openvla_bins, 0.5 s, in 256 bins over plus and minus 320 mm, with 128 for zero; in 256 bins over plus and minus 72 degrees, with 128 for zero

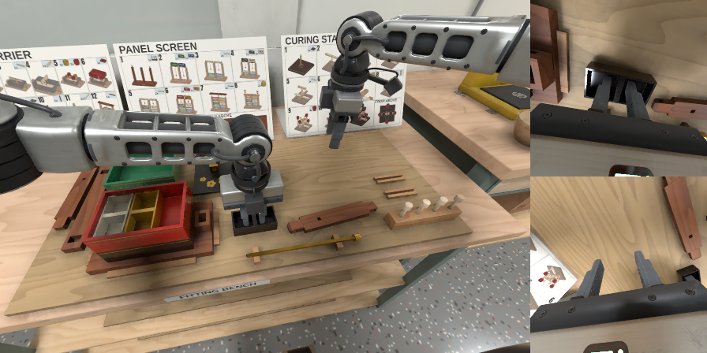R 161 -97 529, 0 69 72, -8 72 -69, 50. L -25 91 485, 0 70 71, 98 -13 13, 24. Base. Head -10 46. Camera 447, 0 -69 -72

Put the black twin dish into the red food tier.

128 128 128 128 128 128 115 128 125 125 128 128 128 0 128 128 128 128 128
